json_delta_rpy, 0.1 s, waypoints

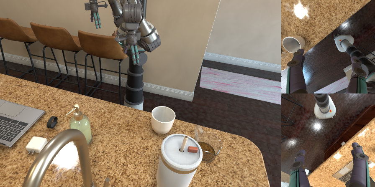R 273 40 1219, 0 0 -100, 0 100 0, 83, tips 0 -50 96, 8 49 97, -8 49 97. L 241 376 1189, 0 0 -100, 0 -100 0, 83, tips 0 50 96, 8 -49 97, -8 -49 97. Camera 578 1016 1568, -42 -67 -62, -87 49 6

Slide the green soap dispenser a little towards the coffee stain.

{"right": {"position": {"x": 0.3, "y": 0.2, "z": -7.3}}, "left": {"position": {"x": 0.2, "y": 0.2, "z": -8.3}}}
